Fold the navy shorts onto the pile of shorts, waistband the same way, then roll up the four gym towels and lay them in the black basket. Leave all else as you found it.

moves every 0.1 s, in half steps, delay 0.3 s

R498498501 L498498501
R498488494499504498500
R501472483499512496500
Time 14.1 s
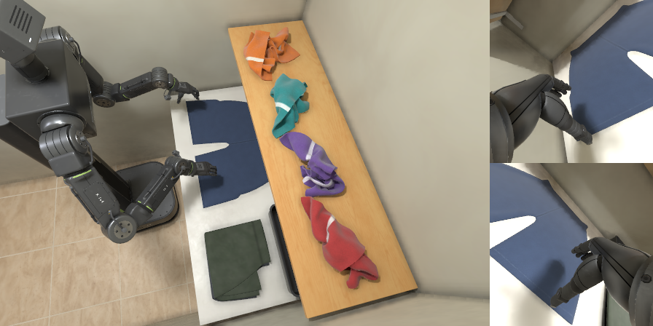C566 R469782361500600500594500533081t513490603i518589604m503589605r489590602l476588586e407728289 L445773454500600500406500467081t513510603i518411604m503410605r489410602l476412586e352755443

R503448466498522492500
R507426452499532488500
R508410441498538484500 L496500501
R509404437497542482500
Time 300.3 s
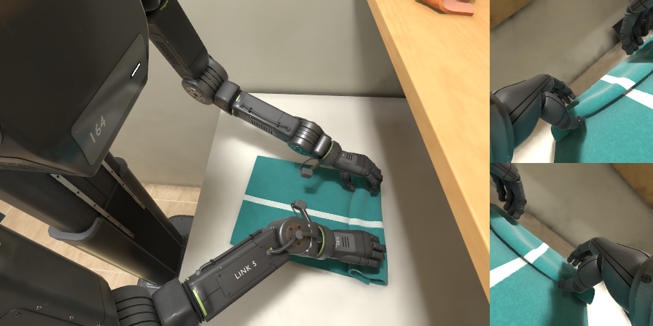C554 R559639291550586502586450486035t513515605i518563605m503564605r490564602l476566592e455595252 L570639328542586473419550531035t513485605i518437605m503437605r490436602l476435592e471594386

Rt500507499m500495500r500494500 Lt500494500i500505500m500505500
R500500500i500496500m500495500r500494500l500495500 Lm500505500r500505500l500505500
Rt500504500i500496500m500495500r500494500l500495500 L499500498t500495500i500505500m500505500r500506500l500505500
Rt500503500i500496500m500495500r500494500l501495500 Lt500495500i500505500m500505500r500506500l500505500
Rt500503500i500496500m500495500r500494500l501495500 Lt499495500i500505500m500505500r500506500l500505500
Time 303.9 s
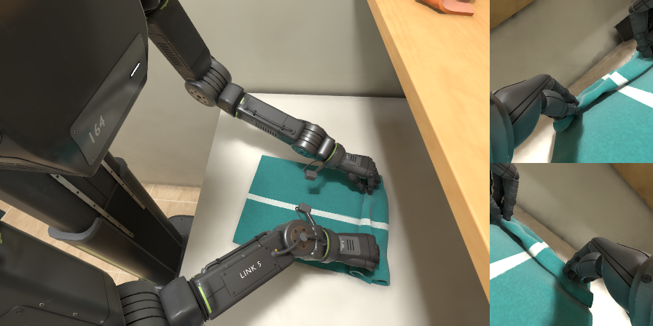C554 R562640289553585502584448487000t511553598i517537604m504534603r490537602l476539592e457595253 L574640327545585472421553531000t513466606i518455606m502456606r490462602l477460592e474594383

R520500493500500493500 L519502496
R515500494500500493500 L516500495499500496500
R512498496 L512500496499500496500
hold
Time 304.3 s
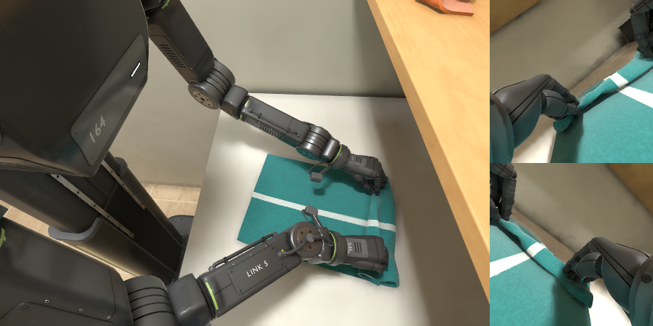C554 R566640288557582501582444487000t511553598i518537604m504534603r490538602l476539592e460594255 L578640327549582470423556529000t513466606i518455606m502456607r490462602l477460592e476593380

hold
hold
hold
hold
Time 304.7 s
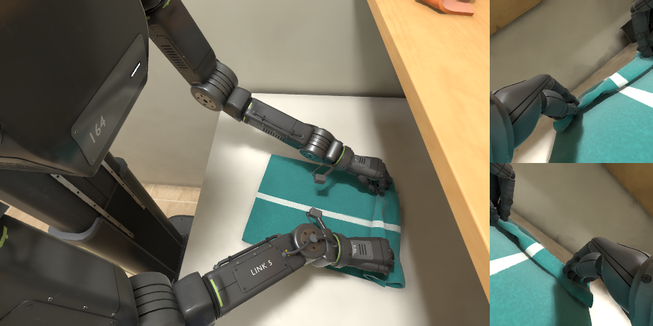C554 R569640287559581501580442487000t511553598i518537604m504534603r490538602l476539592e462594256 L580640326551581470424558529000t513466606i518455606m502456607r490462602l477460592e478593378

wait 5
R497498500501500504500t507520485i498484491m501495496r500503500l500502500 L497498500501500504500t506458474i497523488m502513493r499498501l499499500
R494494499501500509500t504500498i500501499m499510502r499510501l498511502 L494494502503500508500t503479489i499508496m501500497r499492501l497489502
R491488501501500514500t502471506i501520502m499527504r499523502l499524501 L490486503505502514500t500508498i499486500m501486499r499478502l498479502
R490482503501498519500t502459507i501527503m498529504r500526500l500525500 L487482502507502517500t499524499i499480499m500475500r499476500l501474500
R487476502501498522500i500526502m499528504 L486476505510502520500t499528499i498480498m501479499r500482499
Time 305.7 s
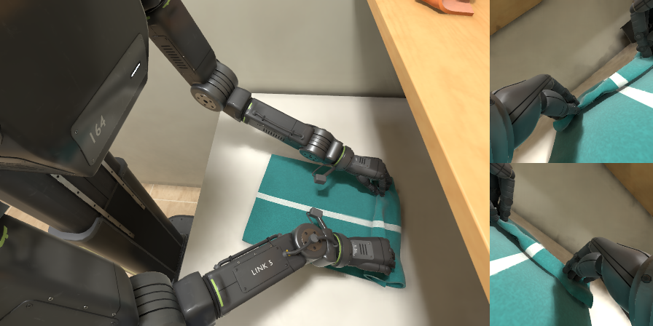C554 R569640287558581501581442486000t511553598i518537604m504534603r490539602l476540592e462594256 L580640326550581470424558529000t513466606i519454606m503456607r489461603l477459592e478593378

R487474502502498523500i501525504m499528506r501510498 L485476503509502523500t499520500i499487499m500488499r501492498l502491498e527478547
R488474501502498523500t500463509m498527507l501504499 L488474504508502521500t500507500i500496500m500498499r501494499l501496499e531474547
R488474501504498522500t500462509m499522507l501503499 L488474504507502520500t500501500
R488474501503498518500i499520504m501511502r500501500 L489474505507502517500t500499500
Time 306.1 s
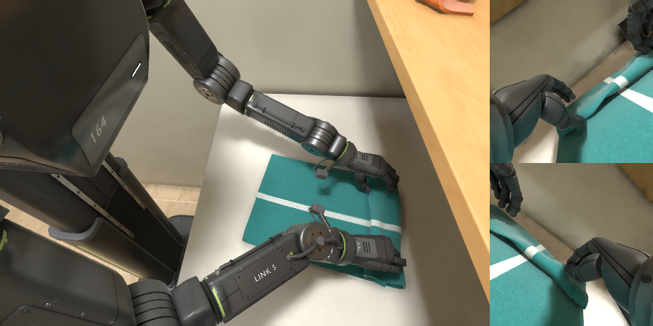C554 R567637288550587502586451486000t512549596i518539599m504541597r489565603l476566593e461594253 L578637327542587473419549531041t513487604i517434605m503432606r488437603l476433593e479592383

R486474501502498516500i499507500 L487476507508502514500
R483476500501498512500 L486476508505502511500t500499500
R482476498500498510500i500501500 L483476507503502508500
R482478498500498507500 L483478507502502506500
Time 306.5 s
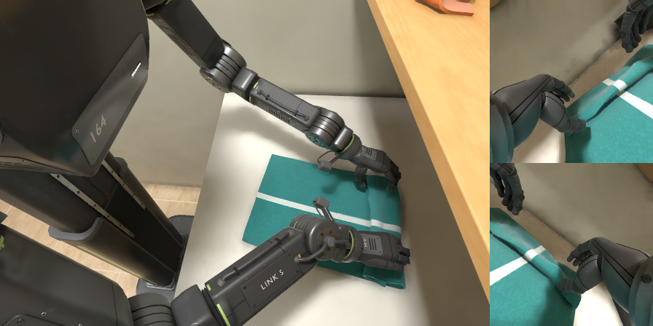C554 R565634288540592504591461486040t512513605i518566606m503566605r489568602l477570592e463592249 L576634328532592477414539534045t512490604i518432606m503432605r489432602l477430592e483588390

R482478498500498507500 L483478507502502506500
R483480500 L484480509502500506500
R484484499501500504500 L486482508
R487486499 L489486505502500503500
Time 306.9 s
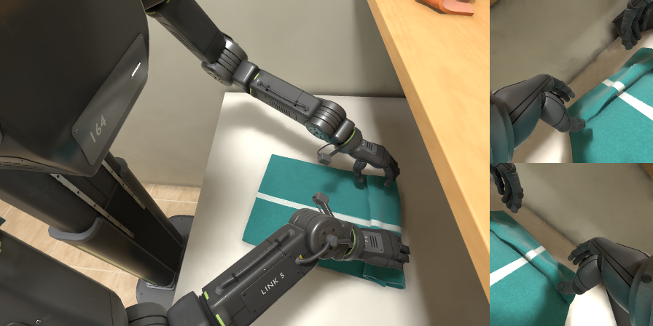C554 R563630288535594504593466487044t512511605i518568606m503568605r489568602l477570592e463591246 L574630329528594479413534536044t512489604i518432606m503432605r489432602l477430592e484587394

R490488500 L491488504
R493492500501500502500
hold
R497498500
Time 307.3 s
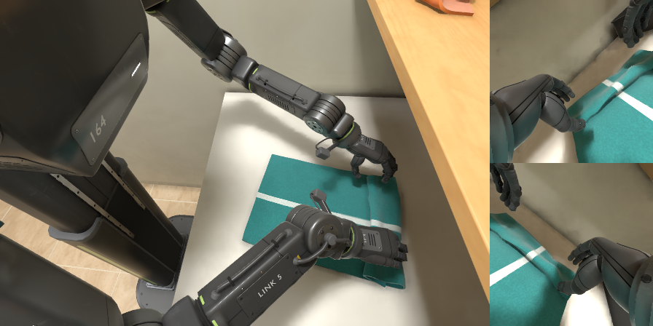C554 R560627288532595505594469488044t512511605i518568606m503568605r489568602l477570592e463591244 L572627330526594480412532536044t512489604i518432606m503432605r489432602l477430592e484586397

hold
hold
B497500500
B487501500
L497498500500500500500 B473503500
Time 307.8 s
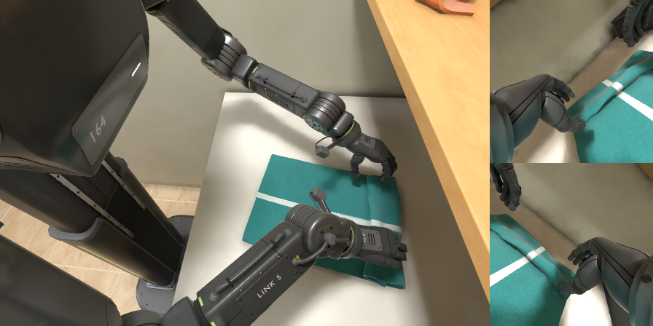C554 R560627288532595505594469487044t512511605i518568606m503568605r489568602l477570592e462591244 L572627330525595480412531536044t512489604i518432606m503432605r489432602l477430592e484585397

L491494501 B460505501
B449506501
B441506501
B437506501
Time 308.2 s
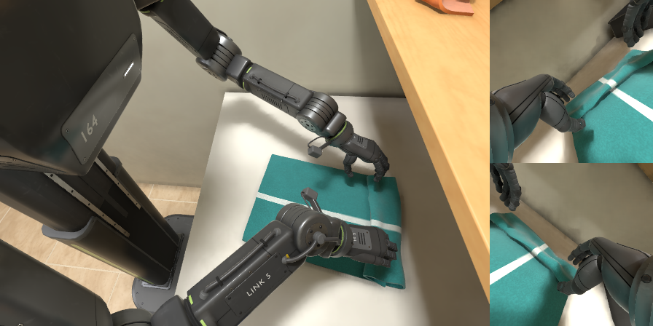C554 R554628289531595505594470487044t512511605i518568606m503568605r489568602l477570592e457591245 L566628332525595480412531536044t512489604i518432606m503432605r489432602l477430592e479585399

B437506501
B440506501
B447506501
B457505501
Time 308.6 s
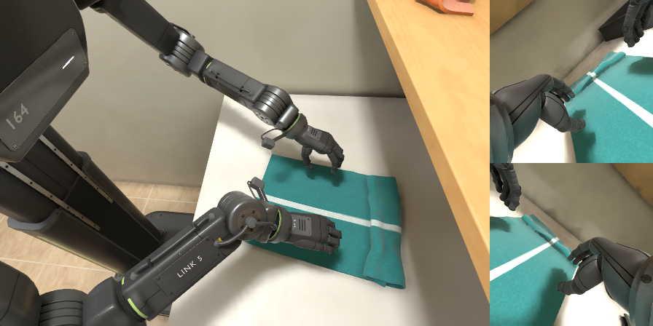C554 R529627296532595505594469488044t512511605i518568606m503568605r489568602l477570592e435591250 L540627338525595480412531536044t512489604i518432606m503432605r489432602l477430592e456585404

B469503500
B483502500
hold
hold
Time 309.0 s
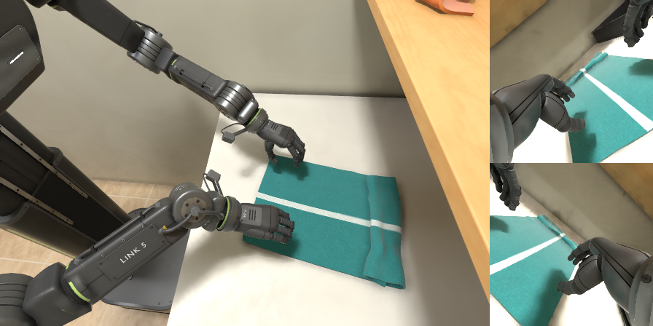C554 R508626301532595505594469488044t512511605i518568606m503568605r489568602l477570592e413591255 L520626343526595480412531536044t512489604i518432606m503432605r489432602l477430592e434585409

hold
hold
hold
hold
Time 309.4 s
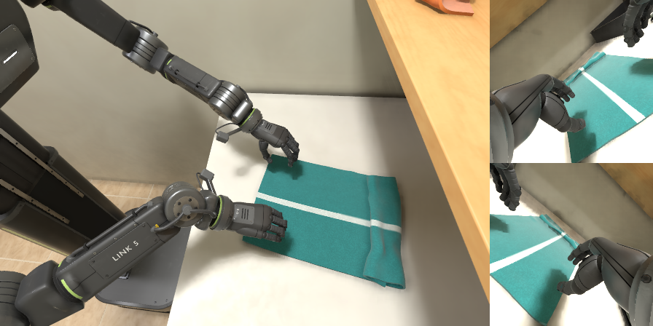C554 R507627301531595505594469488044t512511605i518568606m503568605r489568602l477570592e409591256 L518627344525595480412531536044t512489604i518432606m503432605r489432602l477430592e430585410

hold
hold
hold
hold
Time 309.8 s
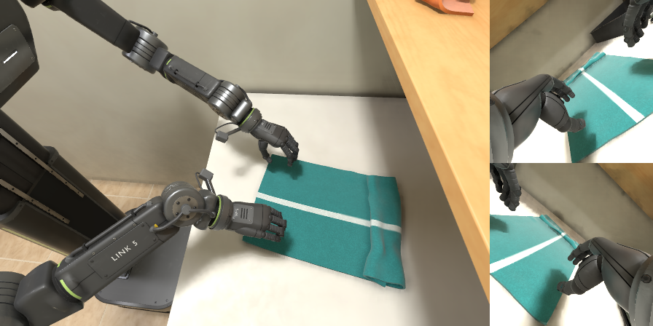C554 R506627301532595505594469488044t512511605i518568606m503568605r489568602l477570592e409591256 L518627344525595480412531536044t512489604i518432606m503432605r489432602l477430592e430585410

hold
R495500504501502504500t500504500i500496500m500496500r500497500l500496500 L498500504502500503500t500497500i500504500m500504500r500503500l500502500
R493502507500506507500t501505500i500497500m500499500r500495500l500495500 L500504510503500508500t500495500i500503500m500501500r500504500l500505500
R489506513502510513500t501519496i500490498m500495499 L502512516507498513500t501481497i500510498m500505499r500504500
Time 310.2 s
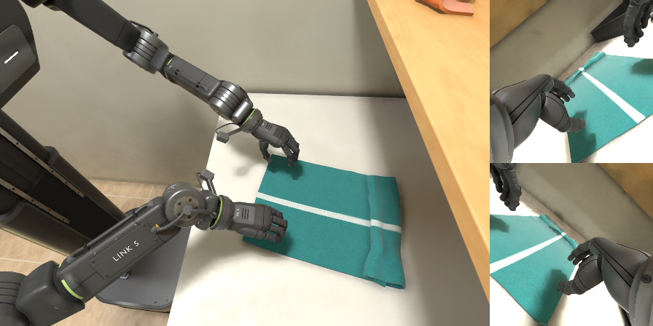C554 R506627301532595505594469488044t512511605i518568606m503568605r489568602l477570592e409591256 L518627344525595480412531536044t512489604i518432606m503432605r489432602l477430592e430585410

R486512515502514516500t500502500i500498500m500499500 L501518522507498517500t500497500i500502500m500503500l500502500
R486518515501514519500t501514497i500491499m500494499 L501522522508498519500t501488498i500508499m500506499
R488522514501514519500t500493501i500503500m500499500 L501524522508498519500t500507501i500497500m500501500
R491526511501514519500i500503500 L502526516510498517500i500498500
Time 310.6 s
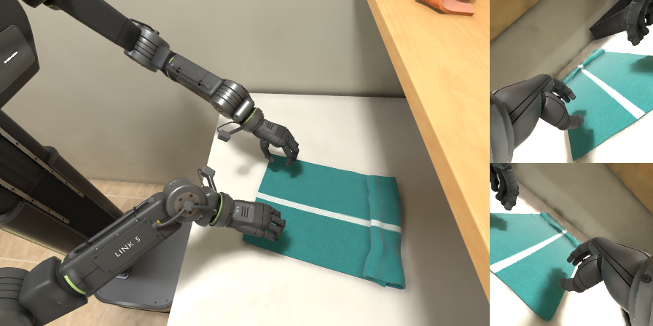C554 R505628302527596505595474485028t513522603i518561605m503564605r489564602l477565592e410591258 L518628345521596482411526536028t513478603i518439605m503436605r489436602l477435592e431584411

R491530509503514518500 L501528514509498516500
R492532506503514518500 L500530510509498516500
R494532505502512516500 L500530507508498514500
R495532504501508514500 L499532506507500513500
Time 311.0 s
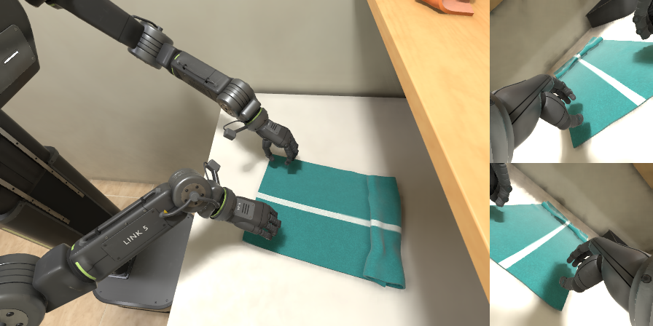C554 R504632305518598504596484477031t513518604i518562605m503562605r489563602l477565592e411592263 L518633349511599487408515536031t513482604i518438605m503438605r489437602l477435592e434583411

R497532502501504512500 L500532503504500509500
R497532500501502509500 L500528503503500508500
R497528500502500506500 L498524501
R499522498 L498518501502500503500
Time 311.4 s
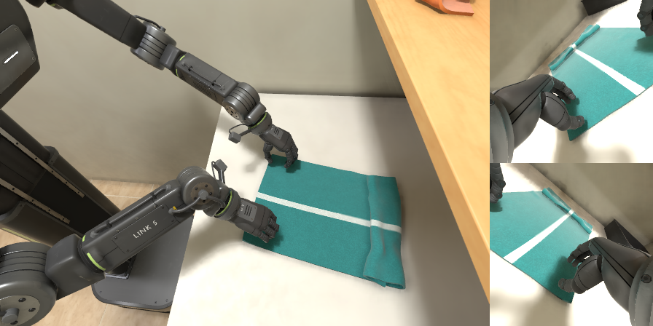C554 R503637306509599505595493471034t513516604i518563605m503563605r489563602l477565592e413592267 L518638350504600491407507536034t513484604i518438605m503438605r489437602l477435592e437582409

R499516498502500503500 L497514500
R499508498501500502500
hold
hold
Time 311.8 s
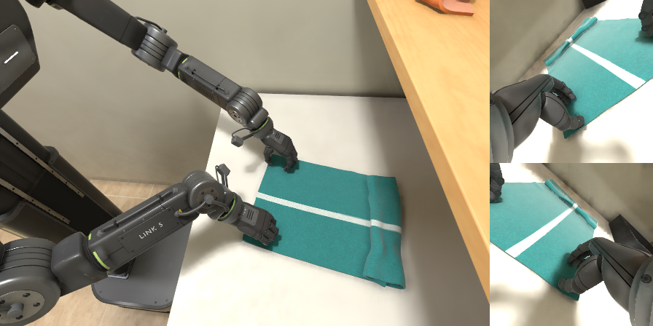C554 R502642306506600505595496470034t513516604i518563605m503563605r489563602l477565592e414592269 L518642351501600493407503536034t513484604i518438605m503438605r489437602l477435592e438582407

Rt499502500i500498500m500498500r500497500l500497500 Lt500498500i500502500m500502500r500503500l500501500
Rt500504500i500496500m500496500r500495500l500494500 Lt500496500i500505500m500504500r500505500l500503500
Ri500496500r500495500 Lr500505500
Rt500504500i500496500m500496500r500495500l500495500 Lt500496500i500505500m500504500r500505500l500503500
Rt500504500i500496500m500496500r500495500l500495500 Lt500496500i500505500m500504500r500505500l500503500
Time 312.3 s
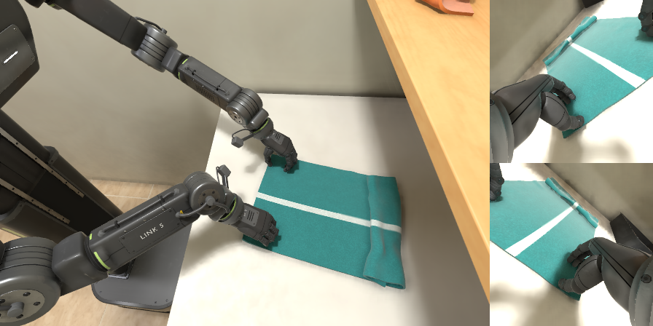C554 R502642306505600506595497470033t513516604i518563605m503562605r489563602l477564592e414592269 L518642351501600493407503536033t513484604i518438605m503438605r489437602l477435592e438582406

Ri500496500m500496500r500495500l500495500 Li500505500m500504500r500505500l500504500
Rt500504500i500496500m500496500r500495500l500495500 Lt500496500i500505500m500504500r500505500l500504500
Rt499504500i500495500m500496500r500495500l501495500 Lt500496500i500506500m500504501r500505500l500505500
R497502500t499504500i500495500m500496500r500495500l501495500 Lt500496500i500506500m500504501r500505500l500505500
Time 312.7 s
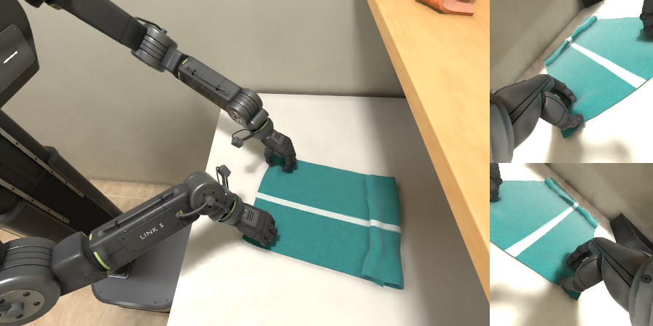C554 R502642306505600506595497470025t513520604i518558605m503558605r489556602l476557592e414592269 L518642351501600493407503536025t513480604i518443605m503443605r489444602l477439592e438582406

Rt500504500i500495500m500496500r500495500l500495500 Lt500496500i500506499m500504500r500505500l500506500
Rt500505500i500495500m500496500r500495500l500495500 Lt500496500i500507500m500505500r500505500l500506500
Rt500505500i500495500m500496500r500495500l500495500 Lt500495500i500506500m500505500r500505500l500506500
Rt500505500i500494500m500496500r500495500l500495500 Lt500495500i500506499m500505500r500505500l500506500
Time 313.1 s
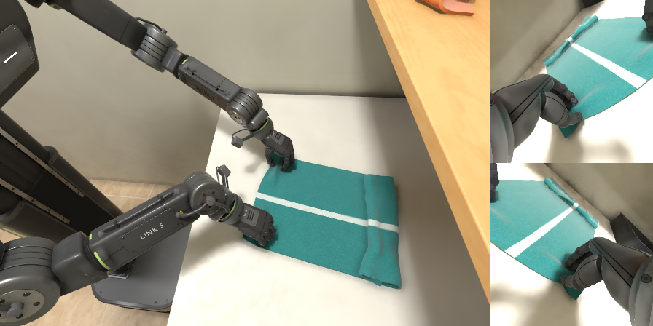C554 R502642306505600506595497470016t513524604i518553605m503553605r489550602l477551592e414592269 L518642351501600493407503536016t513477604i518449606m503447605r489450602l477444592e438582406

Rt500505500i500494500m500496500r500494500l500495500 Lt500495500i500507498m500505500r500505500l500506499
Rt500506500i500494499m500496500r500494500l500495500 Lt500494500i500506498m500505500r500506500l501506499
Rt500507499i500493498m500495500 Lt500493500m500505500l501506500
Rt500505499i500493498m500495500 L498504501t500498499m500506499
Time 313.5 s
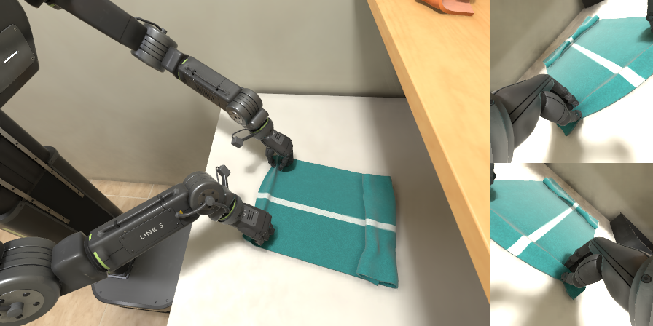C554 R502642306505600506595497470007t513528605i518547606m503549605r489544603l477545592e414592269 L518642351501600493407503536006t513473605i518456606m503453605r489456602l476452592e438582406

Rt500503499i499495499m500494500 Lt500496499i499504499m500505499l500503500
R500504500i499498499m500494499 Lt502478492i498510496m501506497
Rt500512496i499494497m500497498 Lt504463482i498517491m501509494
Rt503530488i498485494m501493496 Lt507454471i498523487m501512492
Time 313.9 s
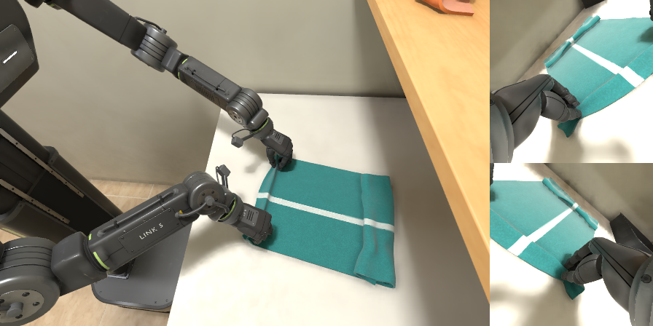C554 R502642306505600506595497470003t513529606i519544606m503546606r489539603l476540592e414592269 L518642350501600493407503536003t513472606i518457606m503457606r489461603l477459592e438582406

Rt505543476i497478488m501489493
R497492500t507546470i497476486m501487492 L498492501
R497478500499500498500t506545471i496476486 L496476501499498498500
R494454499498498494500 L491450501498496494500i498525486
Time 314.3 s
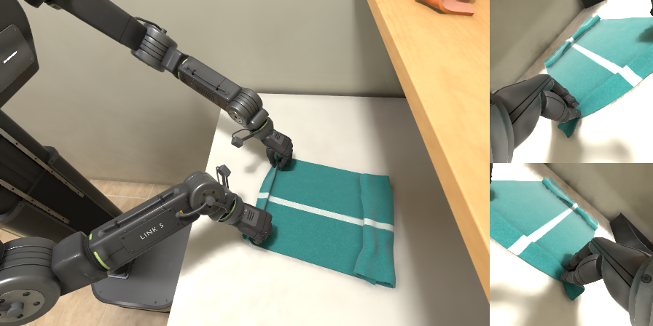C554 R502642306505600506595497470002t513528606i518542605m503544606r489538603l477540592e414592269 L518642351501600493407503536001t512470605i517457605m503457606r489462602l477460592e438582406

R492430499497496490500e494498477 L484426505495494489500
R483414500497494485500e489498471 L471412508494492485500
R478410504494494482500e486500471 L463408510494492482500
R472414506496492481500 L455412513494490482500
